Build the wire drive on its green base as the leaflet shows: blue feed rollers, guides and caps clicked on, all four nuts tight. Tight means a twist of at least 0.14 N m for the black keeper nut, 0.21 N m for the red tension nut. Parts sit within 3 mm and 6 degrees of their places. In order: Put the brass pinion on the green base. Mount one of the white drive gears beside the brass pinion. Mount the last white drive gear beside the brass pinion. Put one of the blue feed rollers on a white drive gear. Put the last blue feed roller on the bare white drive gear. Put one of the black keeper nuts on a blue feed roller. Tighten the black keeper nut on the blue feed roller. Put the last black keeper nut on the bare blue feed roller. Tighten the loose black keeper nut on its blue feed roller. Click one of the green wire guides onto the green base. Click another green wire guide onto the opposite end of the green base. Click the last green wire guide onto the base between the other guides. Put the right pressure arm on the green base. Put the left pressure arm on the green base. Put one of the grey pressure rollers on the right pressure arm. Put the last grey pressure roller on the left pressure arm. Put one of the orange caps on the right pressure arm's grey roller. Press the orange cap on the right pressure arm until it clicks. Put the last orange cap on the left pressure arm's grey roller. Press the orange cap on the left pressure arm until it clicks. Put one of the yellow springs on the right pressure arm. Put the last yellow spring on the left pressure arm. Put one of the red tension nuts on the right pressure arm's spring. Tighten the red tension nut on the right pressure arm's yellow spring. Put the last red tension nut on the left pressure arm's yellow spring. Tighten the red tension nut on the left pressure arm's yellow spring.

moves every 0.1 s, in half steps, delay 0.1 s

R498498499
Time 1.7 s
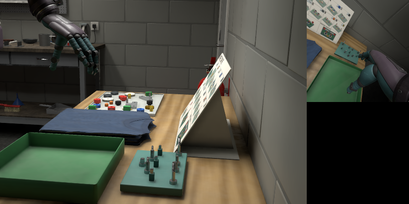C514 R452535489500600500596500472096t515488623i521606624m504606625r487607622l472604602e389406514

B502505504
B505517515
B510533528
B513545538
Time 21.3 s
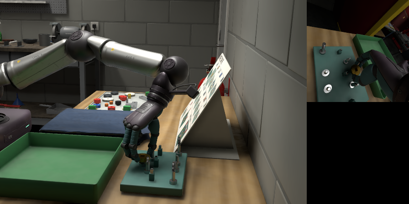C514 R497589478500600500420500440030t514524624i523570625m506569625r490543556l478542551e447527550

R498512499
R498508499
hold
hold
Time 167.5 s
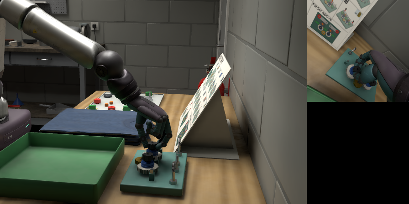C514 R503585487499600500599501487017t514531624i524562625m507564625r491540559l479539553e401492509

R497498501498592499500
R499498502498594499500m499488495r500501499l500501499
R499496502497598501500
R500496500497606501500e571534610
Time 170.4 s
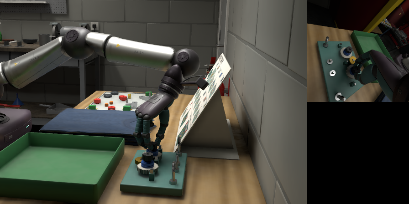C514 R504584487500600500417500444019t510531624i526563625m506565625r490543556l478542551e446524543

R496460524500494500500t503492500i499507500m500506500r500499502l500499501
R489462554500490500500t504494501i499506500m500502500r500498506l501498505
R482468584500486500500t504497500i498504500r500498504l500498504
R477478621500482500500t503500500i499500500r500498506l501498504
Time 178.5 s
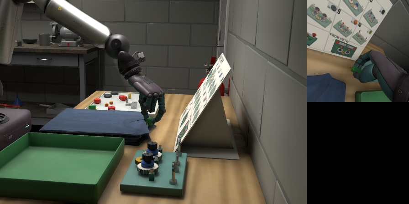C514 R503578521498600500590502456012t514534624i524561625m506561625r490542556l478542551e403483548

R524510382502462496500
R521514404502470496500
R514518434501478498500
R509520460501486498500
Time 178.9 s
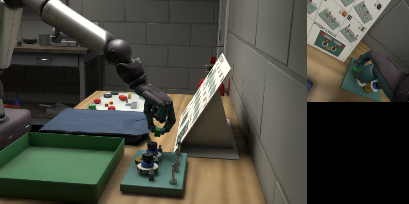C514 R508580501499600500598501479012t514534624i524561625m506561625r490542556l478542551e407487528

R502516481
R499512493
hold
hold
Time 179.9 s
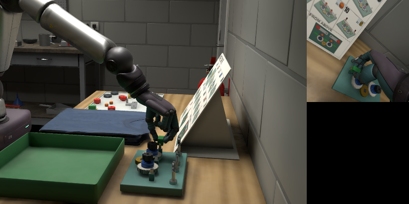C514 R509583495500600500599500485012t514534624i524561625m506561625r490542556l478542551e408490522

hold
hold
R497500501503504499500
R496500500503506497500
R496502500503506497500
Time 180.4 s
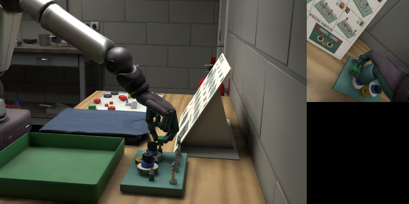C514 R509584496500600500599500484012t514534624i524561625m506561625r490542556l478542551e408489522

R496504500503504497500
R497508501
R498508499
R498506499
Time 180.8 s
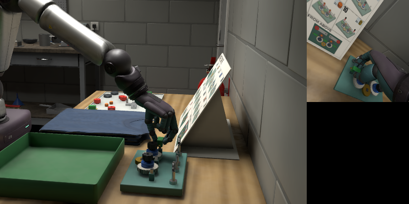C514 R509585496501600502598499482012t514534624i524561625m506561625r490542556l478542551e408489522

hold
hold
hold
R497506501t502512497i499493498m500494498r500501500
R497512501t503522492i498488496m500489496r500500501l501499501
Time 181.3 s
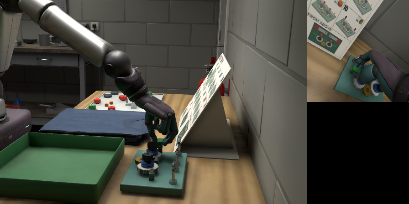C514 R509585496502600502598499482012t514534624i524561625m506561625r490542556l478542551e408490521

R497518501t504530487i497485494m499486493
R500520500i497485494m499486493
R498520499r500501499
R498524499t504530487i498485494m500487494l500501499
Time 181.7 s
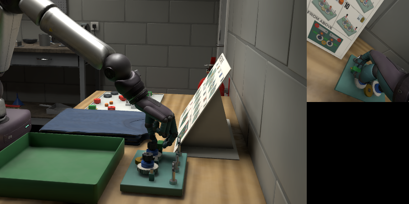C514 R509587496502600502598499482010t514535624i523560625m506560624r490542557l479541552e409490521

R498526499
R497528501
hold
hold
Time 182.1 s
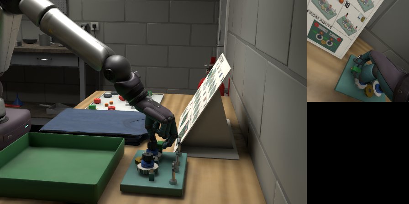C514 R509588496503600502598498482010t514534624i523559624m506559623r490543556l478542551e409491520

Rt504532486i498487495
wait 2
R497512501
R497502501
R497494501
R497490501
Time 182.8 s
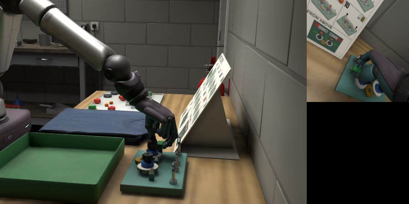C514 R509588496502600502598498482010t514534624i523559624m506559624r490543556l478542551e409491520

R497490501
hold
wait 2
R497496501t502516494i499493497m499493497
R497498501t500499500i500499500m500499500
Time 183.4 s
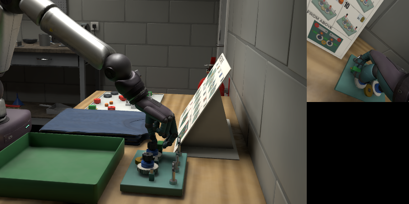C514 R509587496501600502598499482010t514535624i523560625m506560624r490543556l478542551e409490521

R497494501t500498500i500502500m500502500
R497484501t500496500i500504500m500504500
R493470510500496500500t500493500i500507500m500506500r500499502l500499501
R488458523500492500500i500506500m500506500r500500504l501497503
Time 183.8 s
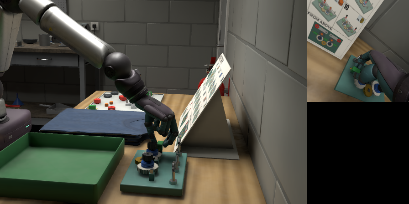C514 R509586496502600502598499482017t514531625i523563625m506563625r490543556l478542551e408490521

R473458551499482502500t501497500i500502501m500502501r500499503l500499504
R458462580499472502500r500498506l500499503
R441470612499460502500m500499500l500501504
R432476634500452500500r499500504l501499505
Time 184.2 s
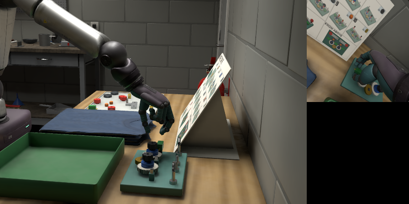C514 R504579505501600502600499493025t515527625i523566626m506566626r490541562l478540555e403486524

R425484648500446500500r500500502
R423490654500444500500r500500502
R422494656500442500500
R421498658500442500500
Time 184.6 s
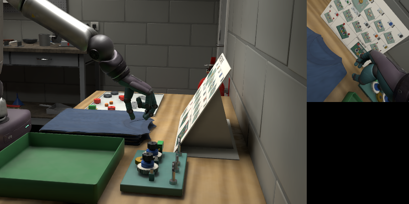C514 R492577530501600501597499524024t515527625i523566626m506566625r490541565l479539559e391481527

R421500658500442500500r500500501
R421502658499444502500
R422504656501444503500
R421508658502444501500
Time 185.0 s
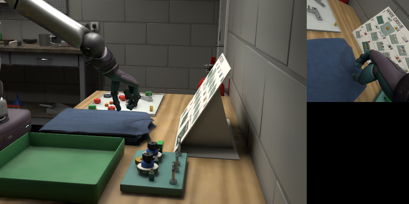C514 R479577556500600500584500554024t515527625i523566626m506566625r490540566l479539559e384478531

R422510656502444501500
R422512656500444500500
R422512656500444500500
R423514654500444500500
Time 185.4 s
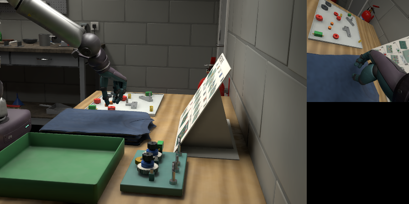C514 R466579583500600500562500579024t515527625i523566626m506566625r490540566l479539559e382478534

R421516653502444501500
R422520651502444501500
R428522643502448501500
R434524628501454498500
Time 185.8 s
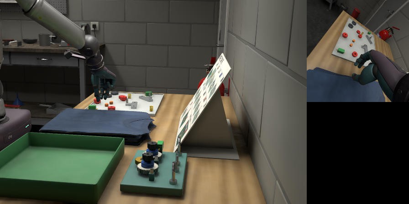C514 R453582609499600500533501594024t515527625i523566626m506566625r490540566l479539559e390479535

R447524605501462498500
R456526583501470498500
R470524557502480501500
R478524534502488501500
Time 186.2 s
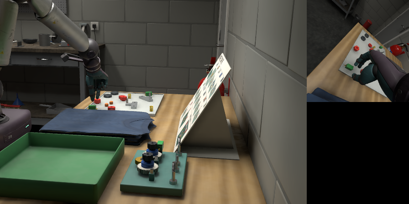C514 R444586627500600499511501599024t515527625i523566626m506566625r490540566l479539559e402483539

R489518515
R496512505
hold
hold
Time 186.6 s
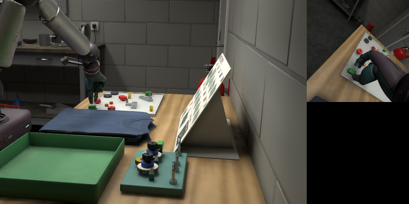C514 R442589630500600500508500600024t515527625i523566626m506566625r490540566l479539559e407485541

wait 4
R497498497
hold
hold
hold
R499510497
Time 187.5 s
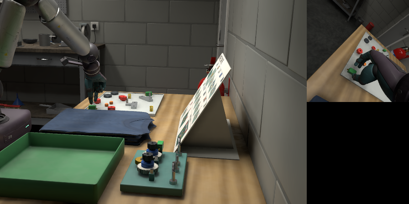C514 R442589630500600500508500600024t515527625i523566626m506566625r490540566l479539559e407485541

R499520497500498500500
R498528499
R498526499
R496522498
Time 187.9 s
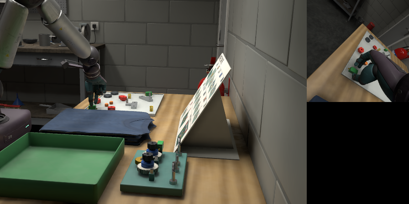C514 R442593630500600500507500600024t515527625i523566626m506566625r490540566l479539559e410486541

R496516498
hold
hold
hold
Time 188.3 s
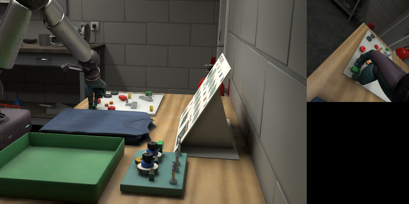C514 R442596630500600500507500600024t515527625i523566626m506566625r490540566l479539559e412488542

hold
Rt500506500i501494500m500496501
hold
Rt500506500i500493500m500495500
Rt500505500i500493500m500494500
Rt500500499i500498499m500494499
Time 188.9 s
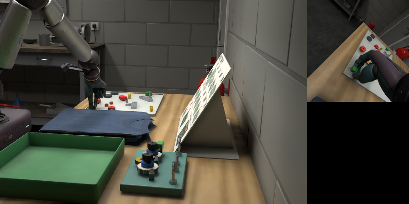C514 R442596630500600500507500600015t515532625i524561626m506562626r490540566l479539559e412488542

Rt500502499i500496499m500499499
Rt501508497i499496498m500498498r500500499l500500499
Rt501514496i499494498m500498498r500500497l500500497
R499494497m500496498
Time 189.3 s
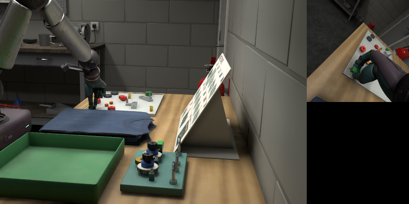C514 R442596630500600500507500600013t515531624i524558626m506560625r490540566l479539559e412488542

R499484497r500500497
R502474486501504498500t502511497i498494498m499495498r500500497l501501498
R508466468501508498500l501501498
R517462442500516500500r500500497l501501498
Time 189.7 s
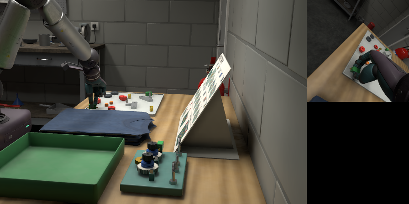C514 R443594629500600500507500600012t514533624i524558626m507561625r490540562l479540556e410487541

R528458418500522500500r500500497l500500498
R535458393500530500500
R542460370500534500500i499493498r500501497l500500498e405470467
R547462355500538500500e400472479
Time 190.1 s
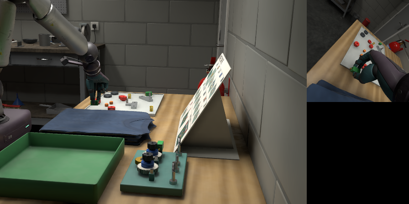C514 R447587617500600500519500598012t514533624i524558626m506560625r490540559l479540554e400483535

R550464349499540502500e405476493
R549466345499542502500r499501499l500501499e416480502
R549468345497542501500e432486509
R550470343498542499500e447488511
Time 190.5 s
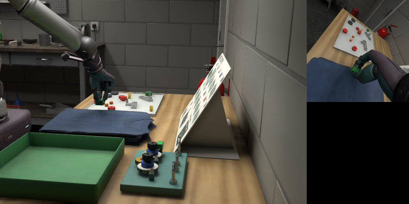C514 R455581593500600500541500591012t514533624i524558626m506560625r490541557l479541552e384478532

R551472345498542499500r500501499l500501499
R550474343500542500500
R550476343500542500500
R550478343500542500500
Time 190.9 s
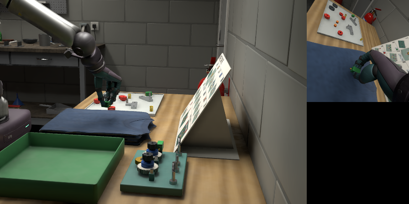C514 R465576567500600500562500578012t514533624i524558626m506560625r490542556l478542551e377477533

R552480344498542499500
R552484344497542501500
R552484344498542499500
R550486343500542500500
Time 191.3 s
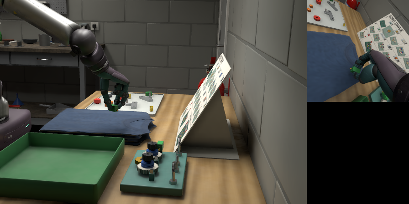C514 R474573540500600500579500561012t514533624i524558626m506560625r490543556l478542551e378478528

R550488343500542500500
R550490343498542499500
R552492344498544499500
R552496344498544499500
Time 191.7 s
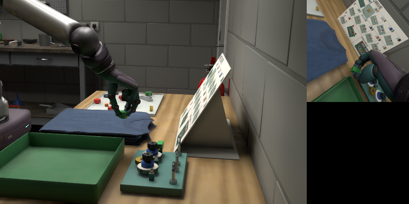C514 R483571514500600501592500539012t514533624i524558626m506560625r490543556l478542551e383481520

R552500344498544499500
R551504345498542499500
R551510345498542499500
R548518353498540499500
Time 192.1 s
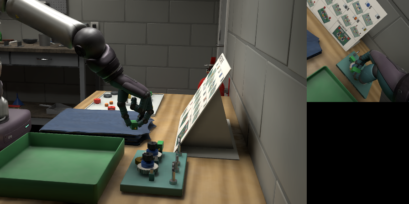C514 R492571487500600500599500515012t514533624i524558626m506560625r490543556l478542551e391486512

R544526366498536499500
R537534387498530499500
R529542415498524499500
R521544444498516499500
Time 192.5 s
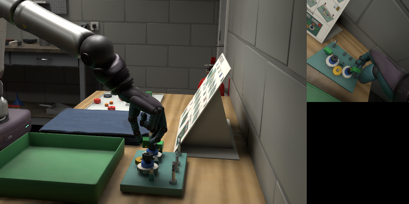C514 R500575464499600500600501493012t514533624i524558626m506560625r490543556l478542551e401494504

R511540470498510499500
R504530486
R500520496
hold
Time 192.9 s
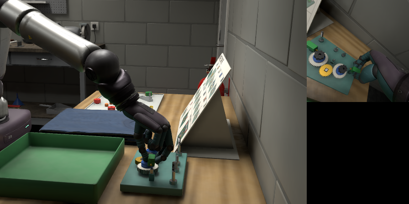C514 R503582456499600500599501486012t514533624i524558626m506560625r490543556l478542551e405499500

hold
hold
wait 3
R498498504
R498498505
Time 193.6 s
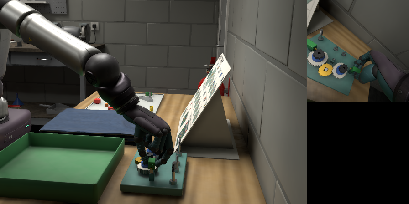C514 R503583456499600500599500486012t514533624i524558626m506560625r490543556l478542551e406500500

hold
R498498504
hold
hold
R499500502503508497500
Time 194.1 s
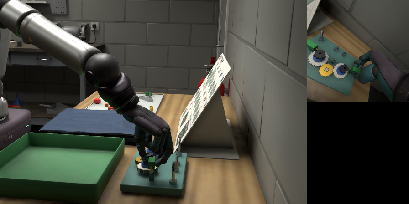C514 R503583456500600500599500486012t514533624i524558626m506560625r490543556l478542551e405499500

R499502502506516496500
R499504502
R499504502503510499500
R497506501
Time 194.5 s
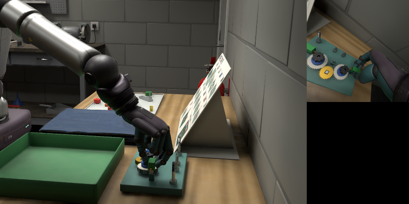C514 R503584456501600502598499479012t514533624i524558626m506560625r490543556l478542551e406499501

R497508501
hold
hold
hold
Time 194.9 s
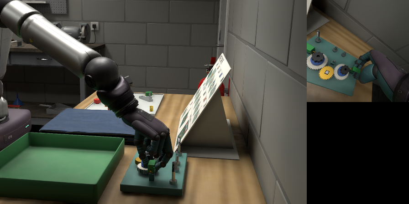C514 R503585456501600502597500478012t514533624i524558626m506560625r490543556l478542551e406499501

hold
R499506502t504519494i498489496m500492497r500500501l500499501
R499512502t505529489i497484494m500488495
R499518502t505531487i496482493m500486494
R499518502r500501499
R499520502l501501499
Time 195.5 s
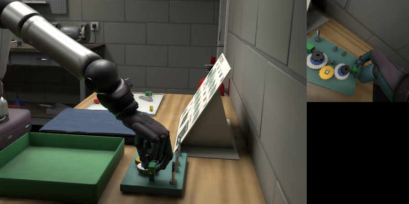C514 R503587456501600502597500478010t515533624i524558626m507559625r490542557l478541552e406500501

R497526501m498488494
R497528501
R497530501
Rt505532486i499484493m499488494
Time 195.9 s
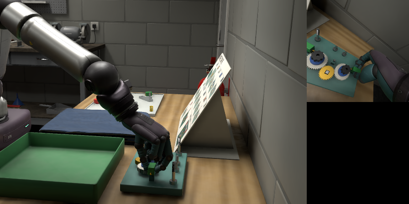C514 R504588456502600502597499477010t514533624i522557626m506558624r490543556l478542551e407500500

hold
hold
R497512503
R497500503
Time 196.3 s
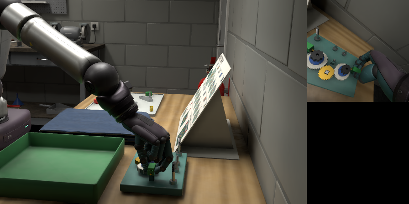C514 R504588456502600502597498477010t514532625i524556625m506558623r490543556l478542551e407500500

R497494503
R497490503
R497490503
R497490503
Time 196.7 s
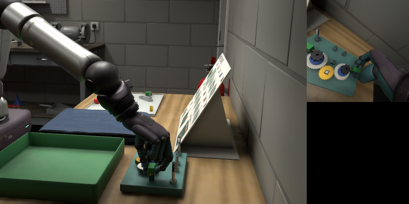C514 R504588456501600502597500477010t514532625i525556625m506558624r490543556l478542551e407500500

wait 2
R497494503t502517495i498492497m500493497
R498496504t500499500i500499500m500499500
R498492504t500498500i500502500m500502500
R498484504500498500500t500496500i500504500m500504500
